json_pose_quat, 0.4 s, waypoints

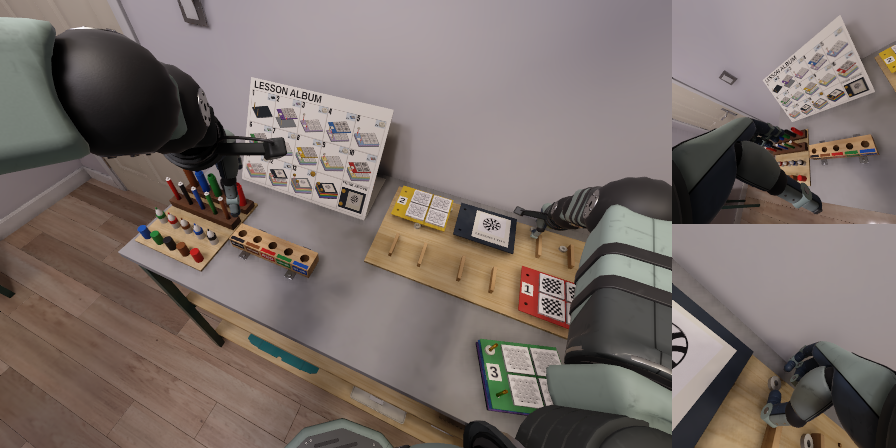R 511 -655 816, 3 -4 -100, 68 -73 5, 19, tips 14 18 90, 14 62 91, 5 37 62, -8 33 55. L 477 60 1152, 0 0 -100, -100 0 0, 81, tips 13 10 103, 18 -89 104, 3 -89 105, -11 -90 102. Base. Camera 130 -19 1458, 62 -13 -77, -21 -98 0
{"right": {"position": [0.511, -0.655, 0.816], "rotation": [0.022, 0.931, 0.365, 0.007], "gripper": 0.019, "thumb": [0.014, 0.018, 0.090], "index": [0.014, 0.062, 0.091], "middle": [0.005, 0.037, 0.062], "ring": [-0.008, 0.033, 0.055]}, "left": {"position": [0.477, 0.060, 1.152], "rotation": [0.000, 0.707, -0.707, -0.001], "gripper": 0.081, "thumb": [0.013, 0.010, 0.103], "index": [0.018, -0.089, 0.104], "middle": [0.003, -0.089, 0.105], "ring": [-0.011, -0.090, 0.102]}, "base": [0.000, 0.000, 0.000]}

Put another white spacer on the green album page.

{"right": {"position": [0.510, -0.655, 0.803], "rotation": [0.022, 0.931, 0.365, 0.008], "gripper": 0.018, "thumb": [0.014, 0.019, 0.090]}, "left": {"position": [0.476, 0.060, 1.152]}}
